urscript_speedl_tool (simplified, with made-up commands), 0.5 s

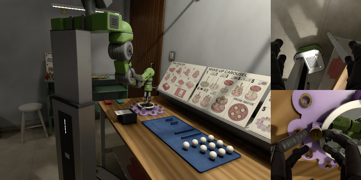R 131 475 1482, 0 100 0, -20 0 -98, 31, tips 19 -24 147, 18 24 147, -18 23 147, -18 -23 146. L -578 389 1602, 0 100 0, 82 0 57, 126, tips 18 74 147, 18 -74 147, -18 -74 147, -18 74 147. Base. Camera 539, 1 25 97, 100 -4 0

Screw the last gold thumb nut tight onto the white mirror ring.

right: speedl(in_tool([0.017, 0.031, -0.001, 0.00, 0.00, -2.05]), a=5)
right: rq_move(193)
right: set_thumb([0.000, 0.000, 0.000])
right: set_index([0.000, 0.000, 0.000])
right: set_middle([0.000, 0.000, 0.000])
right: set_ring([0.000, 0.000, 0.000])
left: speedl(in_tool([0.000, 0.000, 0.000, 0.00, 0.00, 0.00]), a=5)
left: rq_move(0)
left: set_thumb([0.000, 0.000, 0.000])
left: set_index([0.000, 0.000, 0.000])
left: set_middle([0.000, 0.000, 0.000])
left: set_ring([0.000, 0.000, 0.000])
set_base([0.000, 0.000, 0.000])
